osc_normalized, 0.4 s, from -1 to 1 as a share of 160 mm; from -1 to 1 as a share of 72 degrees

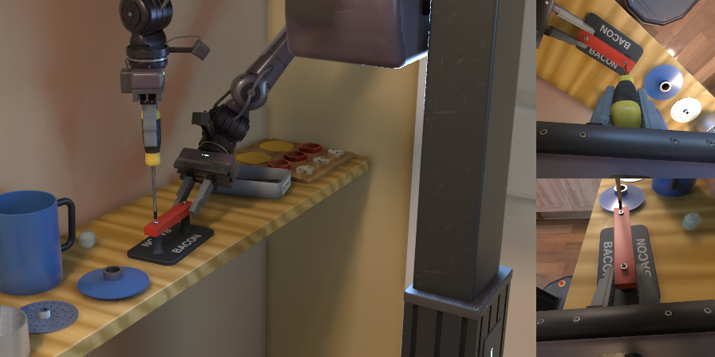R 432 -59 902, -9 83 -56, 99 11 0, 25. L 421 49 1070, 0 0 -100, -57 82 0, 28. Base. Camera -477 1169 1500, 48 -81 -33, -86 -52 1

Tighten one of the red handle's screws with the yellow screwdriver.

[0.000, 0.000, 0.000, 0.000, 0.000, 0.000, 0.99, -0.004, 0.004, 0.059, 0.001, 0.001, 0.287, 1.00, 0.000, 0.000, 0.000]
